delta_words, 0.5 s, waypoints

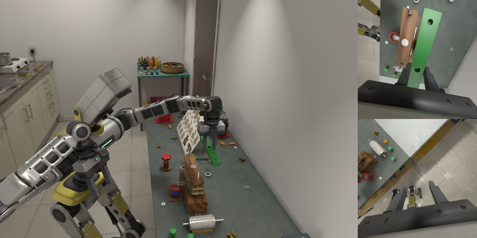R -244 578 675, 27 96 -11, -37 0 -93, 57. L 148 609 986, 0 100 0, 99 0 16, 32. Base. Camera 911, 1 43 90, 100 -2 0

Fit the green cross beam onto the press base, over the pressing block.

R right 0 L left 61 down 41 away 26 tipaway 0 close 6
